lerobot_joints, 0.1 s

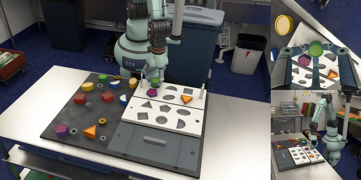R joints -28 21 122 -4 34 -66, 352 189 65, -1 0 -100, -12 99 0, 39, tips 0 -29 146, 24 14 146, -23 13 146. Torso joints 314. Base. Camera 1255 361 711, -76 -23 -61, -29 96 0
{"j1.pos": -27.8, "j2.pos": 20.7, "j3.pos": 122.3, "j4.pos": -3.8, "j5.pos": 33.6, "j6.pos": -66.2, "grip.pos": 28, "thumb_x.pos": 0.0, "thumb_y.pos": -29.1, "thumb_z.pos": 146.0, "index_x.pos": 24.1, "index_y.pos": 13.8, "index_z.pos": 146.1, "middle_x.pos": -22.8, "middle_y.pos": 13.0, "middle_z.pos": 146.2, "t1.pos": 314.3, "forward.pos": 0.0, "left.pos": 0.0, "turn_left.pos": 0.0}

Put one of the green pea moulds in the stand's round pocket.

{"j1.pos": -27.9, "j2.pos": 20.7, "j3.pos": 122.2, "j4.pos": -3.8, "j5.pos": 33.7, "j6.pos": -66.2, "grip.pos": 17, "thumb_x.pos": 0.0, "thumb_y.pos": -19.2, "thumb_z.pos": 142.5, "index_x.pos": 10.8, "index_y.pos": 6.6, "index_z.pos": 140.8, "middle_x.pos": -11.5, "middle_y.pos": 5.3, "middle_z.pos": 141.2, "t1.pos": 314.3, "forward.pos": 0.0, "left.pos": 0.0, "turn_left.pos": 0.0}
